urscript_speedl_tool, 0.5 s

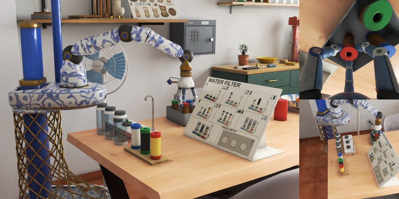R 185 420 1909, 0 100 0, 81 0 59, 32, tips 0 -24 146, 20 12 146, -21 13 146. Base. Camera 519, 0 20 98, 100 0 0

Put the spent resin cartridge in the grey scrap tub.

speedl(in_tool([0.000, 0.001, -0.001, 0.01, 0.01, -0.02]), a=5)
rq_move(192)
set_thumb([0.000, -0.041, 0.017])
set_index([0.048, 0.032, 0.027])
set_middle([-0.049, 0.030, 0.025])
set_base([0.000, 0.000, 0.000])
